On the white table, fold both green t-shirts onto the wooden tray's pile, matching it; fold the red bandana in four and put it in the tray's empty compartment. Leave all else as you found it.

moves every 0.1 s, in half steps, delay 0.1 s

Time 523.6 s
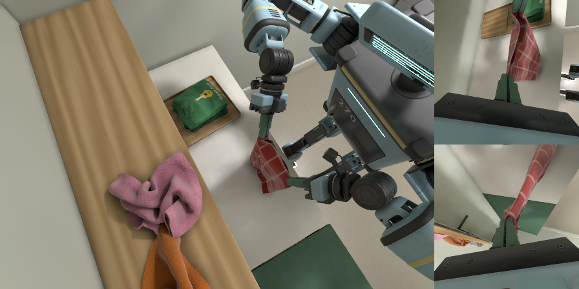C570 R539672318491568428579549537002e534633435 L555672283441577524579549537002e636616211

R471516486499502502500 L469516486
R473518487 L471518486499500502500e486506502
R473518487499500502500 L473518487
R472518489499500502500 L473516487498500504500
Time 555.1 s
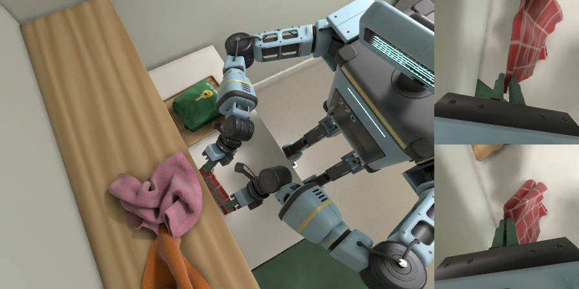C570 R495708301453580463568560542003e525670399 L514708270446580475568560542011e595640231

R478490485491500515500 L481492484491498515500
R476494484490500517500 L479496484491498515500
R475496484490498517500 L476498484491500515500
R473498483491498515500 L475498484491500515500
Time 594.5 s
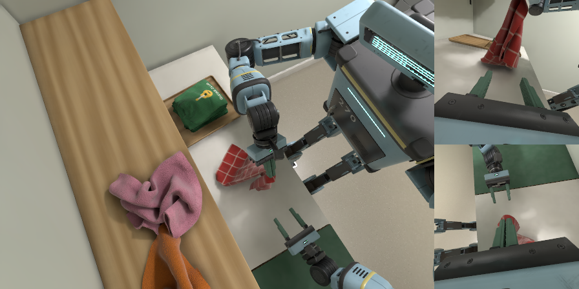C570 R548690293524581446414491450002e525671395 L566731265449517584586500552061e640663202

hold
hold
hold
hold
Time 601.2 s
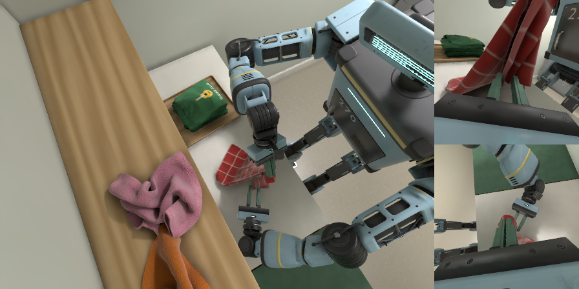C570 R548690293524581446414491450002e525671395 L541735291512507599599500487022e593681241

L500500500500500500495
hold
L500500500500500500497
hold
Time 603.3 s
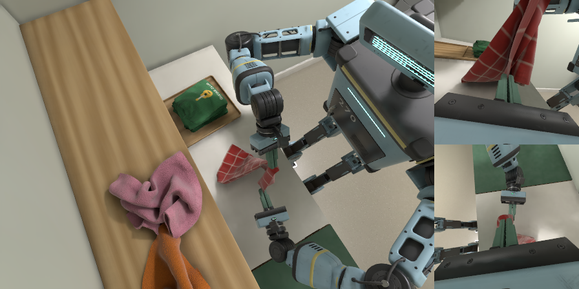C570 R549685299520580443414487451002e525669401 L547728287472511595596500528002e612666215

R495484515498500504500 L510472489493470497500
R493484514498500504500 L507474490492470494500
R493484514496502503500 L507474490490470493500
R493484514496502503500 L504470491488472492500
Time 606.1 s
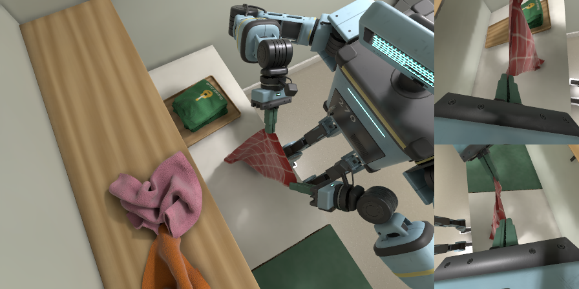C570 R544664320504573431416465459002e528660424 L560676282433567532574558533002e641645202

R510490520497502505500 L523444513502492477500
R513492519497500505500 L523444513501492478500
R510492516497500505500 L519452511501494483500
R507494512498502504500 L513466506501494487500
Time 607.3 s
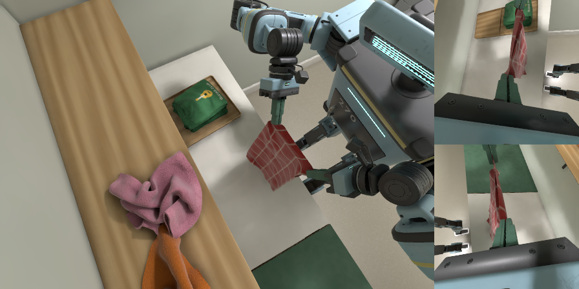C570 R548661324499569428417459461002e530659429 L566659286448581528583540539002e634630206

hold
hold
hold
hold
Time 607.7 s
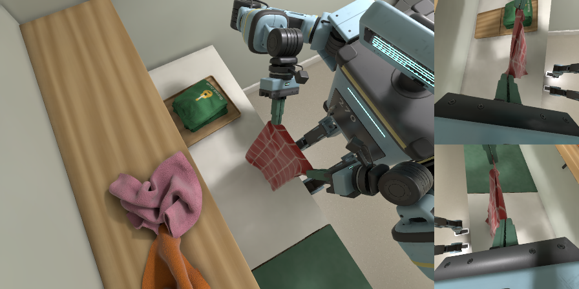C570 R548661324499569428417459461002e530659429 L566659286448581528583540539002e634630206

hold
hold
hold
hold
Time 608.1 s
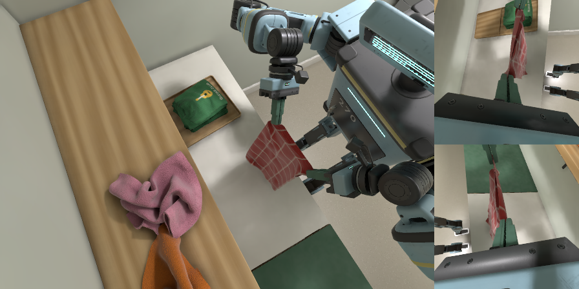C570 R548661324499569428417459461002e530659429 L566659286448581528583540539002e634630206

hold
R498504504 L502502496
R499508502503502499500 L501504498501500498500
R499510502 L500506500
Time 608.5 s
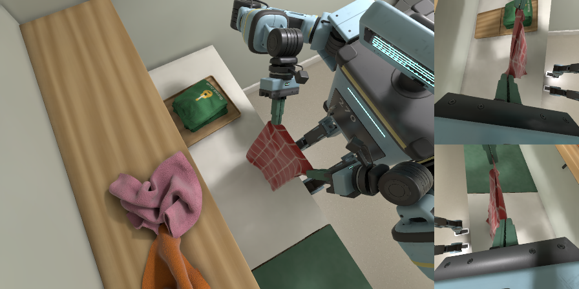C570 R548661324499569428417459461002e530659429 L566659286448581528583540539002e634630206

R499510502504502500500 L500508500
R501510503504502500500 L500506500
R502508501 L500504500
L498502499501498498500
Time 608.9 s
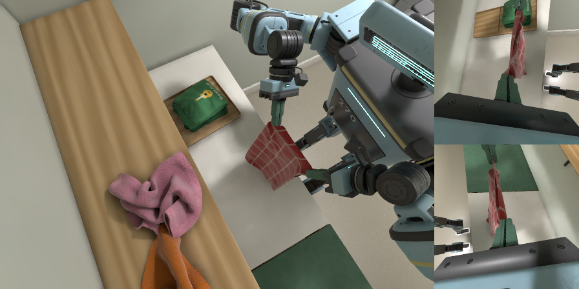C570 R548662324499570429417460461002e529660429 L567661287449581528583540538002e633630206

L499502497
L499500497
hold
hold
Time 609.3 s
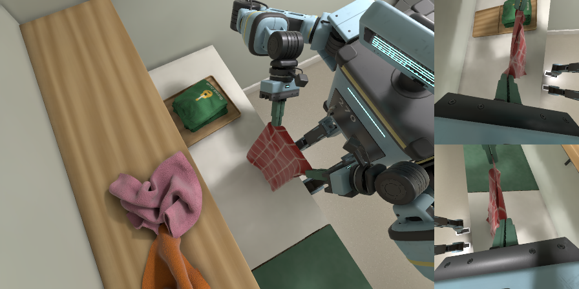C570 R548663324499571429417461461002e529660429 L567661287449582528584539539002e633630206

hold
hold
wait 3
R497502501 L498502499
R496508498503500499500 L496506500502500501500
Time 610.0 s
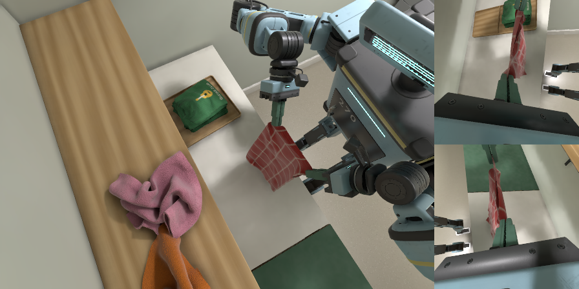C570 R548663324499571429417461461002e529660429 L567661287449582528584539539002e633630207

R494514495 L492512498e504504497
R487520490 L485518495501500503500
R484522488500500500500 L479522492
R479522488 L476522491
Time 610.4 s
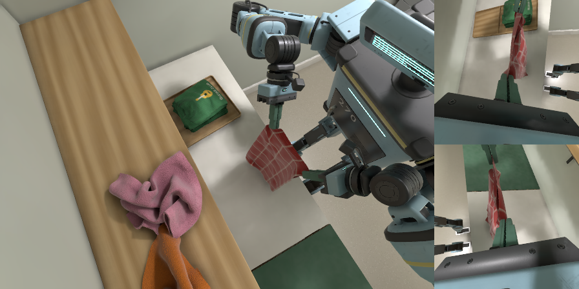C570 R547666323500571430416461461002e529661428 L564664287449581528583540538002e633631206

R475518488499500502500 L474516490
R473514487e500504500 L473514487501500503500
R473512487499500502500 L473514487
R473512487498502504500 L473512487498500504500
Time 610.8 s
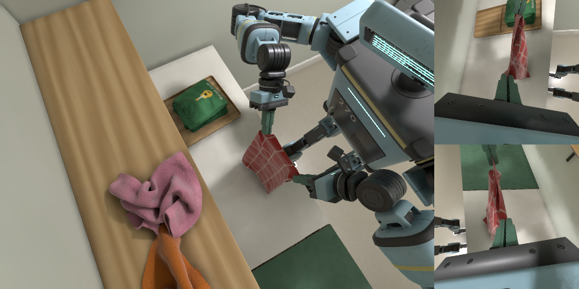C570 R541669320500571429417461461002e529663428 L559667284448581528583540538002e631634206

R473512487498502504500 L473510487498500504500
R470510488497500505500 L473510487497500505500
R470510488497500505500 L473510487497498505500
R473510487497500505500 L473510487497500505500
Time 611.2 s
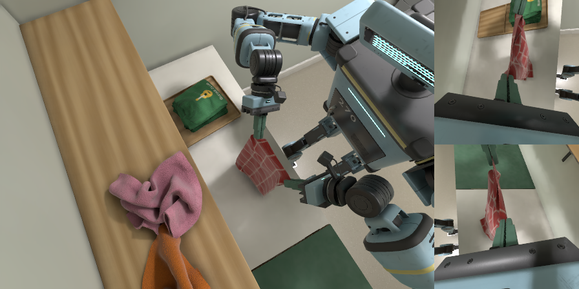C570 R535672317497570428418458462002e529665427 L553670281446579527582543538002e630637206

R473510487497500505500 L473510487497500505500e498502499
R473512487497500505500 L473510487497500505500
R473512487497500505500 L473512487497500505500
R473512487497502507500 L474514485497500505500
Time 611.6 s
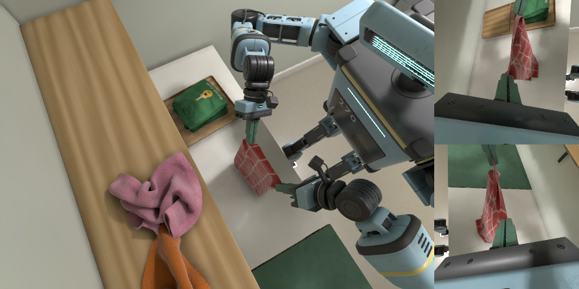C570 R529674314495568427420454462002e529667425 L547672279443578525580547537002e628638207

R474514490497502507500 L476514486497500507500
R476516491497500507500 L476516489497500507500
R476518491497500505500 L478518490499500506500
R478520490497500505500 L480518491499500506500
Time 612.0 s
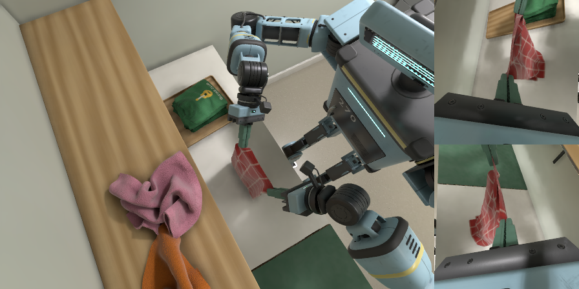C570 R524677312492566425422449464002e529669425 L542676276439576524578551536002e627640207

R482518491497500505500 L484518492497498505500
R487514494 L487514494
R493510497499502502500 L491510496498500504500
R496506498
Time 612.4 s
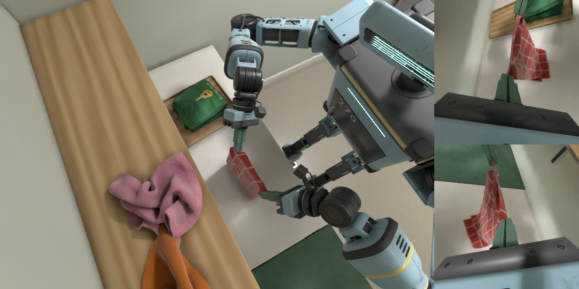C570 R521681310490565425423447464002e530672424 L538679275437574523576554536002e626643207

hold
hold
hold
hold
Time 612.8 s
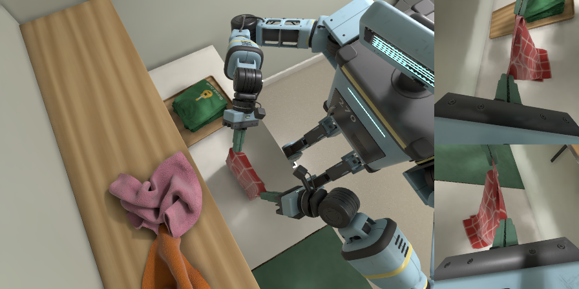C570 R520682310489565425423446465002e530672424 L538679275436573523576555535002e626644207

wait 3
R500488500501498503500 L502492501499500497500
R504478502 L504482502
R507468503500500500500 L507470503498498495500
R512464503502500496500 L511464505
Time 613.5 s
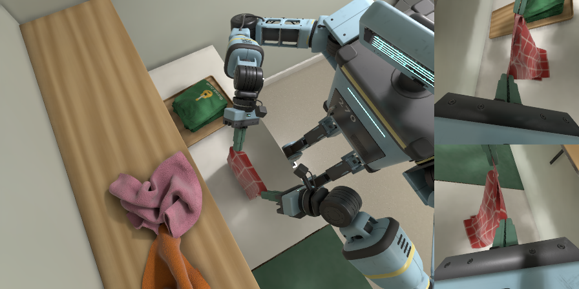C570 R521678310489565425424446464002e529671424 L538677275437575522576554535002e626642207

R515460505502500496500 L514460509498498495500
R516462508502500496500 L516462508498498495500e499468506
R516462508502500496500 L516462508498498495500
R520462509503500495500 L519462511501498494500
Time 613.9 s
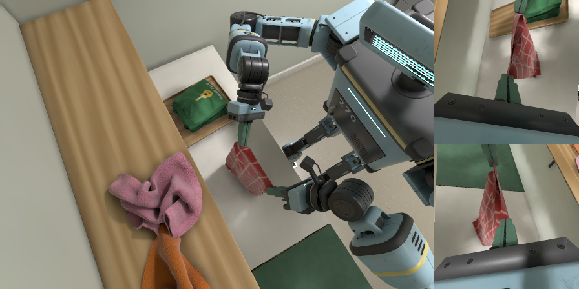C570 R524670312491566425423448464002e528667423 L541668276440577520578552536002e625637208

R523466508503500495500 L521466512501498494500
R526468510503500495500 L524466511499498493500
R529474514503500495500 L529474514499498493500
R531480514503500493500 L530480516500500491500
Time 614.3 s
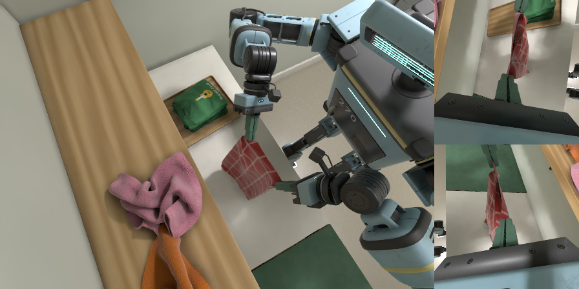C570 R529663314494567426421452463002e527663422 L546661279443580519580548538002e625631209

R534486516504500491500e499482506 L534486518501500489500
R537490515504498491500 L536490517501498489500
R538492518504498491500 L538492518501498487500
R538496518505500489500 L538494518503500488500e504482506
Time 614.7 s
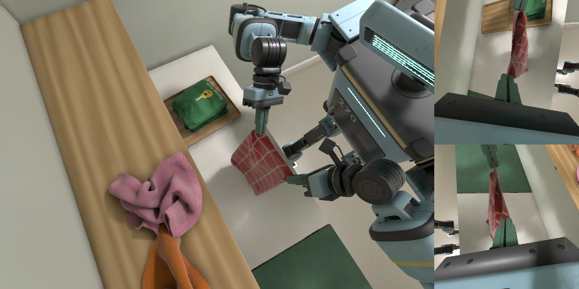C570 R536660317498570428418458461002e527659423 L554658282449584519582542539002e625628210

R538498518506500487500 L536500517504500486500
R536502517506500487500 L534502516506500487500
R531508514506500487500 L531506514506500487500
R527508513505500489500 L528506511505500489500
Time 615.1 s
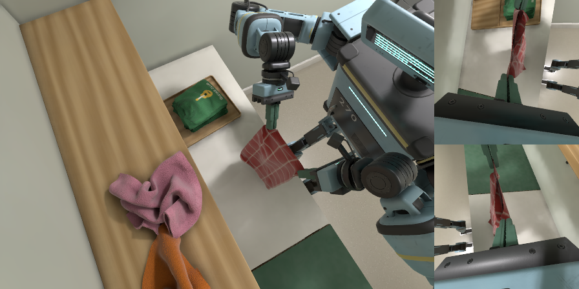C570 R544660321504572431415467460002e528658424 L561658286457588522586532540002e626625211

R522506510504500491500 L520506509504500491500
R514506507503500493500 L514506507503500493500
R507504503
L502502501501500498500
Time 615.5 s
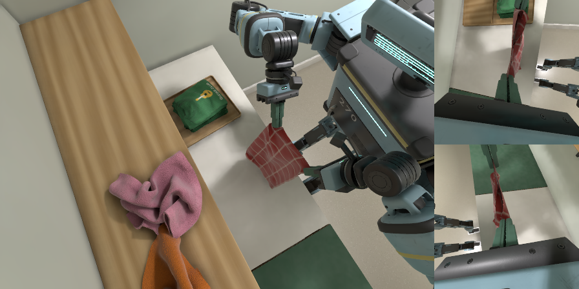C570 R548661323509574433413473459002e528658425 L565659288462589524587526541002e626626211

hold
hold
hold
hold
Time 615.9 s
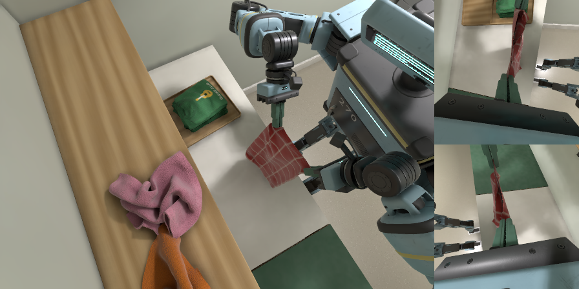C570 R549661323509574433413473459002e528658425 L565660288463590524588526541002e626626211

hold
hold
hold
hold
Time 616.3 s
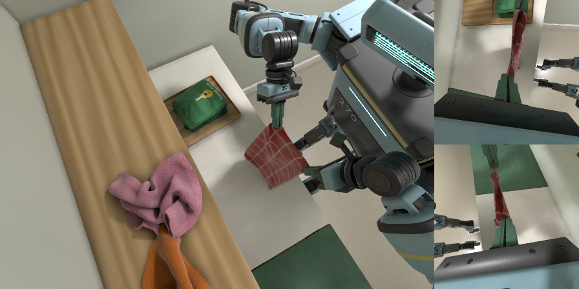C570 R549661323509574433413473459002e528658425 L565660288463590524588526541002e626626211

hold
hold
hold
hold
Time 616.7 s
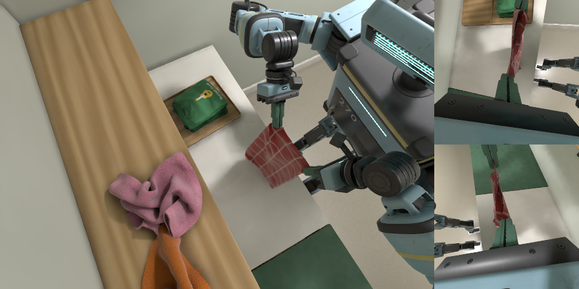C570 R549661323509574433413473459002e528658425 L565660288463590524588526541002e626626211

hold
hold
hold
hold
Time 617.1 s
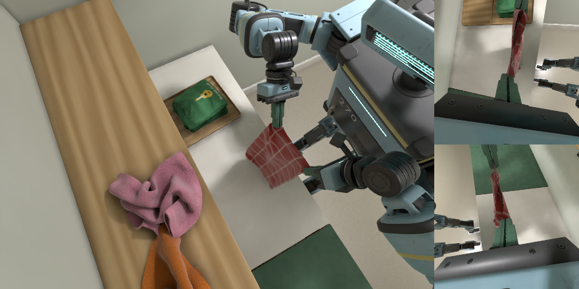C570 R549661323509574433413473459002e528658425 L565660288462590524588526541002e626626211

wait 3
B495500500
B484500500
B469500500
B455500500
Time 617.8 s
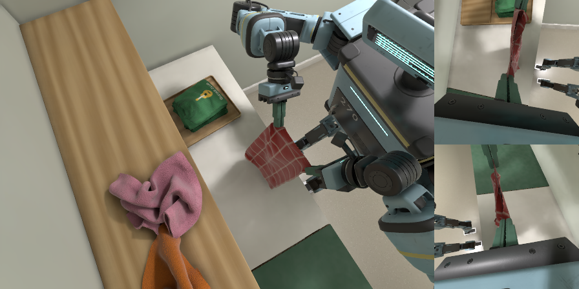C570 R551662324509574433413474459002e530658426 L568660289463590524588525541002e628626212

B445500500
B440500500
B440500500
B444500500
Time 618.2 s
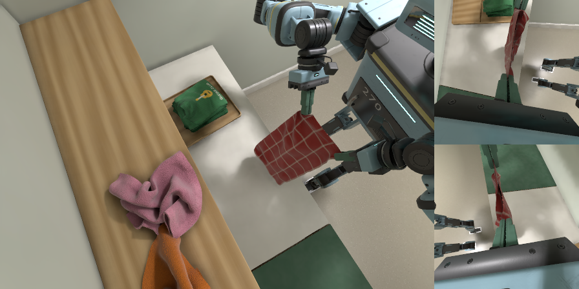C570 R574661334509574433413473459002e550658435 L591659300462590524588526541002e648626221

L498500499 B451500500
B461500500
B475500500
R495502497501500498500 B490500500
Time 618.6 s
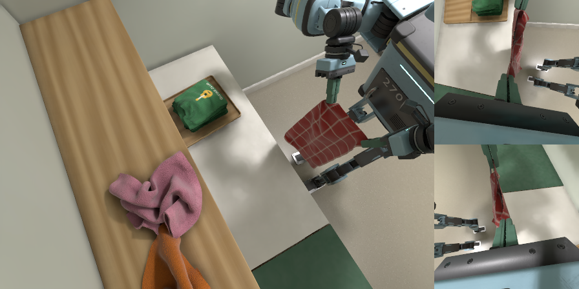C570 R593661343508574433413473459002e570658444 L610659308462589524587526541002e668626230

hold
hold
hold
hold
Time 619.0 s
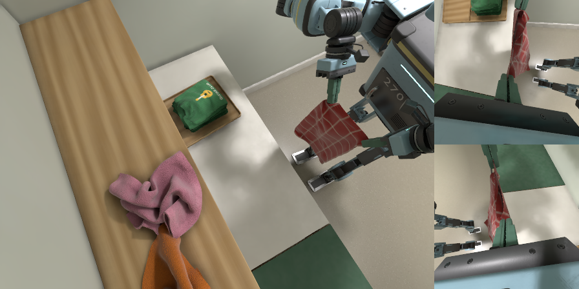C570 R592662343509574433413474459002e572658445 L609660308463590524588525541002e670626231

hold
hold
hold
hold
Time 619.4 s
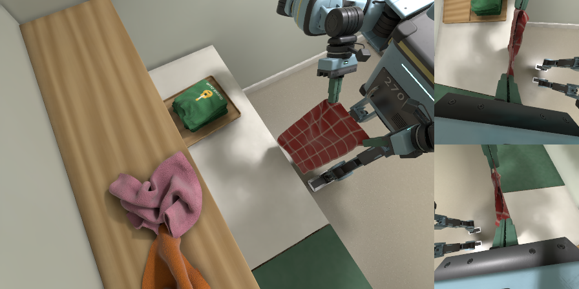C570 R593661343509574433413474459002e572658445 L610659308462590524588526541002e670626231

hold
hold
hold
hold
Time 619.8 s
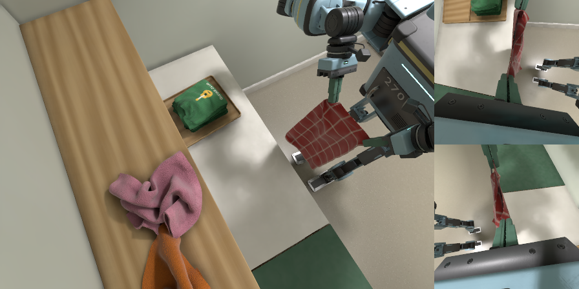C570 R593661343509574433413474459002e572658445 L610659308462590524588526541002e670626231

hold
hold
hold
hold
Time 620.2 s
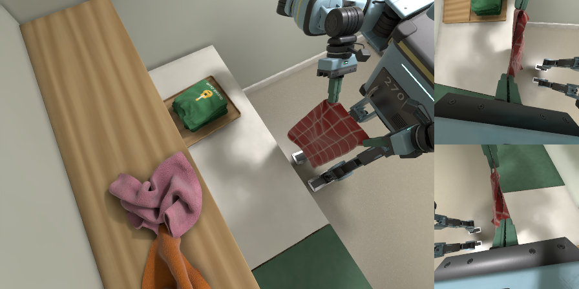C570 R593661343509574433413474459002e572658445 L610659308462590524588526541002e670626231

hold
hold
hold
hold
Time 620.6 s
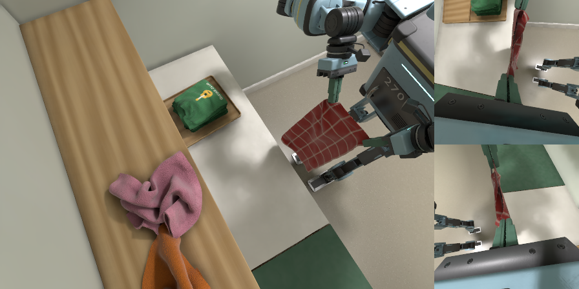C570 R593661343509574433413474459002e572658445 L610659308462590524588526541002e670626231

hold
hold
hold
hold
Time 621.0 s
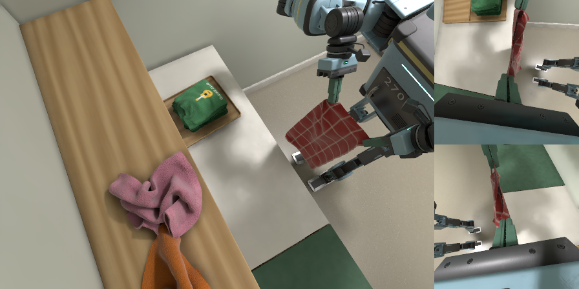C570 R593661343509574433413474459002e572658445 L610659308462590524588526541002e670626231

hold
hold
hold
hold
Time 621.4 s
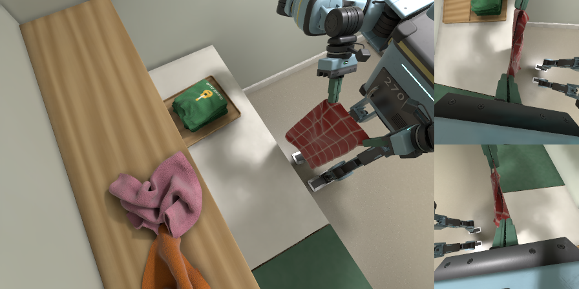C570 R593661343509574433413474459002e572658445 L610659308462590524588526541002e670626231

hold
hold
hold
hold
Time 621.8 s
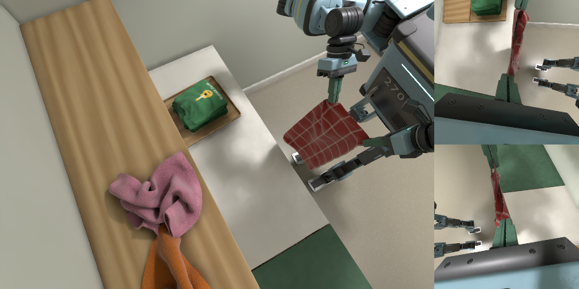C570 R593661343509574433413474459002e572658445 L610659308462590524588526541002e670626231

hold
hold
hold
hold
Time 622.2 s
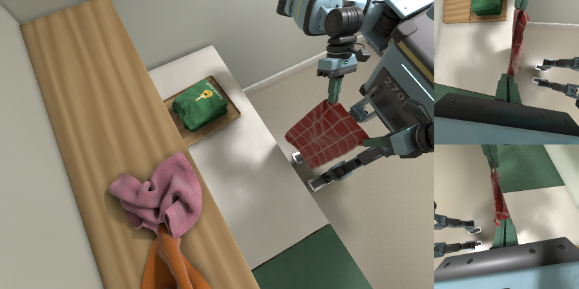C570 R593661343509574433413474459002e572658445 L610659308462590524588526541002e670626231

hold
hold
R498510499 L499510502
R498524499 L497522501
R498536499 L497536501
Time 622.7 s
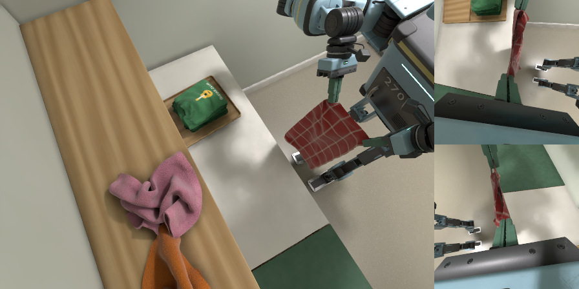C570 R593662343509574433413474459002e572658446 L610660309462590524588526541002e670626231

R497544501 L498542499
R498546499 L498546499
R496546498 L498546499
R491548496 L494548495499500502500
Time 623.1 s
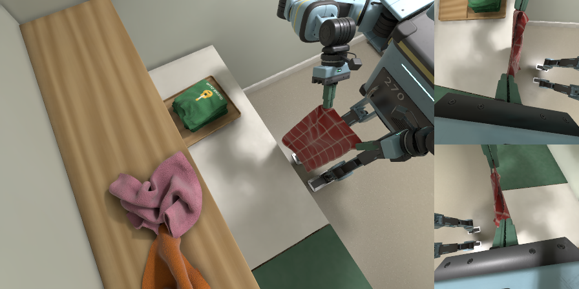C570 R593671343509574433413474459002e574663448 L609669309463590524588526541002e669631230

R485548495 L485548491
R477542492499502502500 L479542488499500502500
R472534489498502504500 L473532487499500502500e496514498
R467522486498500504500 L469520486498500504500e498504499
